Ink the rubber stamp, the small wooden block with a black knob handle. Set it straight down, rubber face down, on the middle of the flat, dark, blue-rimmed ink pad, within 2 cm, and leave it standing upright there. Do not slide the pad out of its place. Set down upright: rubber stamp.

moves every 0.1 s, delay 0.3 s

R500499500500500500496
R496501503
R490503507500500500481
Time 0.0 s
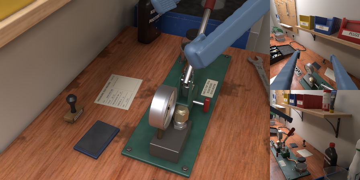C538 R516569380415550481478501598190e638419365

R483508513500500499500
R477512519501499498460
R471519524501499497461
R467526528501499497460
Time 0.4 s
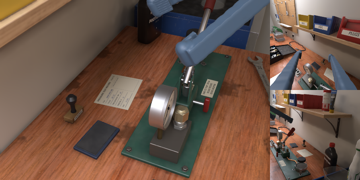C538 R513570382416550481478501598167e636420367

R467532529502499497461
R469536529502499496462
R470539526502499496500
R472541524502500496500
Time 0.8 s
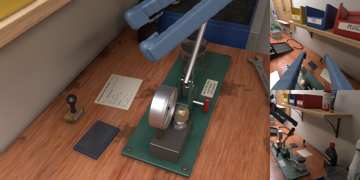C538 R501580392419554479476501597105e625426376

R473542521502500496500
R474542517503500496500
R474539512503500496500
R476534507502500497500
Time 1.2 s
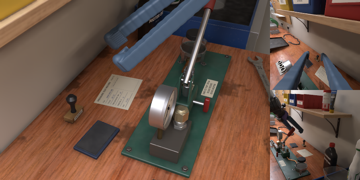C538 R488597403423560477473501596075e610439389

R480526503
R484520500
R487513498501501500500
R492507498
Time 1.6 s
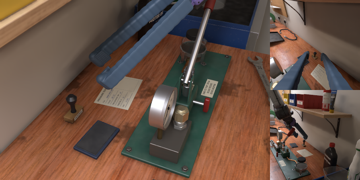C538 R476615408427564477471501596075e595454397

R496502499
hold
R499499499
hold
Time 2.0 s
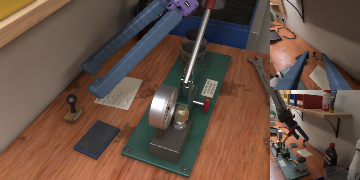C538 R472620407427565478471500596075e591457397

hold
hold
hold
R501498500
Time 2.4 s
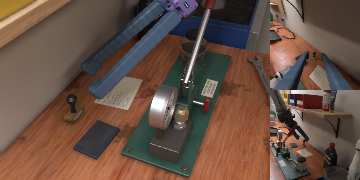C538 R472620407427565478471500596075e590457397

hold
hold
hold
R495503497
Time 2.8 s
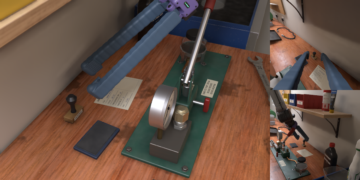C538 R472619407427565478471500596075e591457397

R489508495
R482515493
R479519492500500500486
R480519492
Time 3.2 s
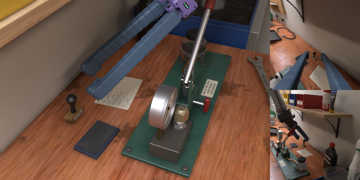C538 R471620406427565478471500596075e590457396

R481516492501500500478
R485512494
R489509496
R493506498
